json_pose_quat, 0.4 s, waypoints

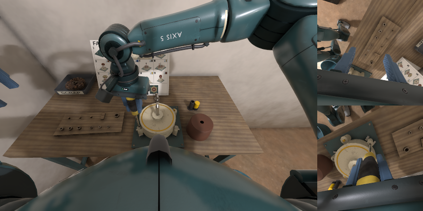R 350 85 188, -3 0 -100, 16 99 0, 29. L 311 389 298, 1 0 -100, 94 34 1, 62. Base. Head 0 50. Camera 106 0 493, 64 0 -77, 0 -100 0
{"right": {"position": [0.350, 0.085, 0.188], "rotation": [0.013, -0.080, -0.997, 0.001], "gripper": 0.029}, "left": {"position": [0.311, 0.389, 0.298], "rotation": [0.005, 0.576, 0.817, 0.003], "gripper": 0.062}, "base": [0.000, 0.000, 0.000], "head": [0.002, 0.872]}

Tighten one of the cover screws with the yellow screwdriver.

{"right": {"position": [0.349, 0.085, 0.185], "rotation": [0.012, -0.442, -0.897, -0.001], "gripper": 0.000}, "left": {"position": [0.311, 0.390, 0.298]}}
